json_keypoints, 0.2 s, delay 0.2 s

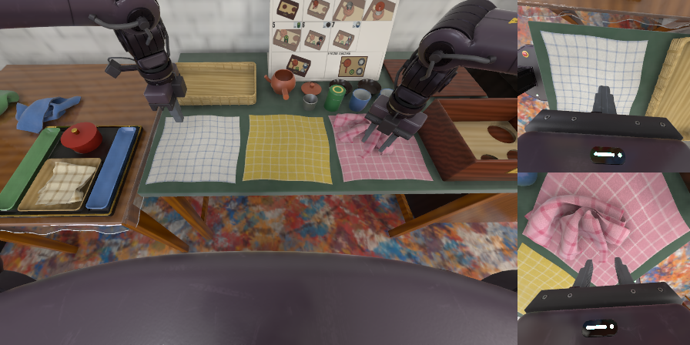R 478 -322 798, 0 0 -100, -66 -75 0, 40. L 530 217 842, 0 0 -100, 100 -1 0, 0. Base. Head 0 60. Camera 122 -1 1249, 50 0 -87, 0 -100 0
{"right": {"points": [477.6, -321.8, 917.6, 497.7, -299.3, 797.6, 457.9, -344.9, 797.6]}, "left": {"points": [529.8, 216.9, 961.6, 539.9, 217.1, 841.6, 519.9, 217.2, 841.6]}, "base": [0.0, 0.0, 0.000], "head": [0.000, 1.046]}

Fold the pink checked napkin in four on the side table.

{"right": {"points": [482.4, -316.2, 892.7, 502.6, -293.8, 772.7, 462.4, -338.9, 772.7]}, "left": {"points": [530.1, 217.0, 961.3, 540.2, 217.1, 841.4, 520.2, 217.2, 841.3]}, "base": [0.1, -0.1, 0.000]}
